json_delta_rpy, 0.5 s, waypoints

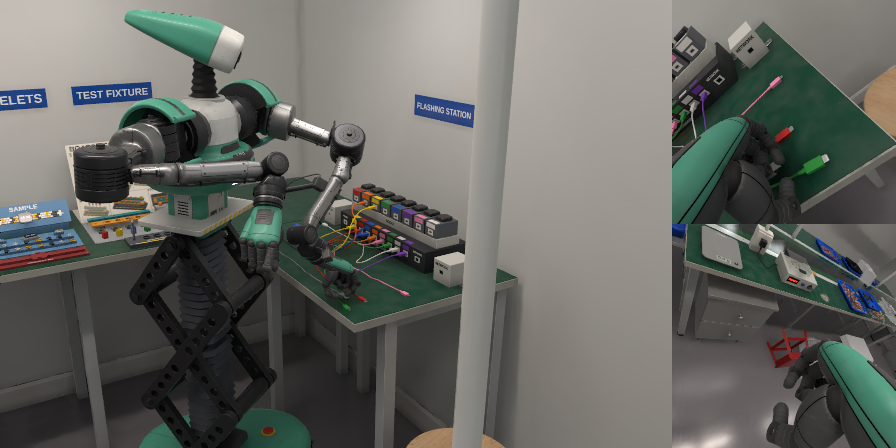R 377 -359 251, 0 0 -100, 26 -97 0, 8, tips 18 30 107, 18 64 108, 6 44 74, -10 40 66, -21 39 60. L 363 57 17, 1 0 -100, -64 -77 -1, 7, tips 18 -31 107, 18 -63 108, 6 -43 74, -10 -40 66, -22 -39 59. Base. Camera 935 -1410 763, -35 88 -32, 93 37 0

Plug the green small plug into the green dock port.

{"right": {"position": {"x": 0.0, "y": 0.1, "z": 0.0}, "thumb": {"thumb_x": -0.1, "thumb_y": -0.1, "thumb_z": 0.0}, "index": {"index_x": -0.2, "index_y": -0.3, "index_z": -0.1}, "middle": {"middle_x": 0.0, "middle_y": 0.1, "middle_z": 0.2}, "little": {"little_x": 0.2, "little_y": 0.0, "little_z": 0.2}}, "left": {"position": {"x": 8.5, "y": -4.7, "z": -23.8}, "rotation": {"roll": -0.1, "pitch": 0.3, "yaw": -3.2}, "thumb": {"thumb_x": -0.3, "thumb_y": 1.0, "thumb_z": 0.0}, "index": {"index_x": -0.2, "index_y": 0.7, "index_z": -0.3}, "middle": {"middle_x": -0.1, "middle_y": -0.3, "middle_z": 0.4}, "ring": {"ring_x": 0.0, "ring_y": 0.0, "ring_z": 0.1}, "little": {"little_x": 0.3, "little_y": -0.3, "little_z": -0.9}}}
